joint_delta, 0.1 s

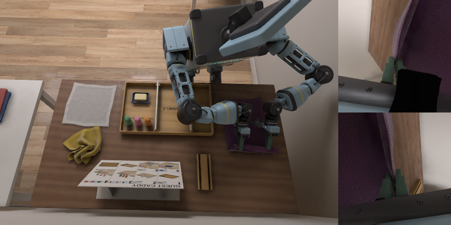R joints 114 4 -106 98 30 -96 22, 568 17 41, 81 -17 -56, 55 -11 83, 7. L joints 104 48 -92 120 19 -64 -11, 591 162 51, 81 -15 -56, -55 12 -83, 5. Torso joints 371. Base. Camera 764 -419 1157, -38 8 -92, 18 98 1

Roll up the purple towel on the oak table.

R490490489518481473522498 L476515497530448489522502 B500500500
